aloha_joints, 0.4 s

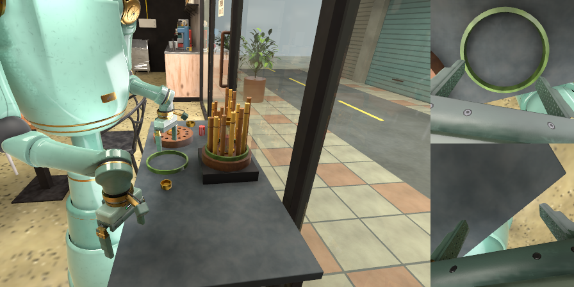R joints 3 3 -9 86 37 -105 42, 350 -217 67, 0 0 -100, 0 -100 0, 110. L joints -27 16 -11 119 42 -106 51, 185 244 102, 0 0 -100, 0 -100 0, 110. Torso joints 509. Base. Camera 726 -556 567, -33 84 -44, 93 38 3
[-0.474, 0.284, -0.190, 2.076, 0.736, -1.849, 0.884, 1.00, 0.053, 0.060, -0.149, 1.501, 0.643, -1.837, 0.725, 1.00, 0.509, 0.000, 0.000, 0.000]

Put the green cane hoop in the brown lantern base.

[-0.480, 0.267, -0.175, 2.097, 0.739, -1.871, 0.878, 1.00, 0.050, 0.056, -0.144, 1.523, 0.649, -1.860, 0.732, 1.00, 0.495, 0.000, 0.000, 0.000]
